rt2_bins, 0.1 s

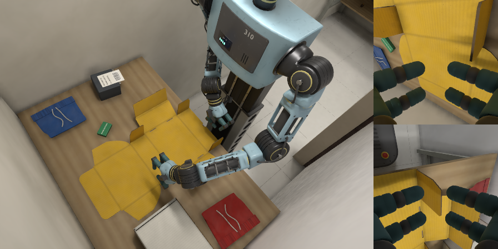R 113 82 120, 0 57 -82, 0 82 57, 23, tips 19 -20 110, 19 19 109, -19 19 109, -19 -20 109. L 458 76 124, 13 -58 -81, 10 82 -57, 23, tips 19 20 109, 19 -19 109, -19 -20 109, -19 19 109. Base. Camera 693 360 1129, -39 -33 -86, -78 62 12

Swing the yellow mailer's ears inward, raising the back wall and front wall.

0 119 141 127 130 129 128 203 128 128 128 128 128 128 128 128 128 128 128 128 137 124 127 125 126 128 203 128 128 128 128 128 128 128 128 128 128 128 128 128 128 128
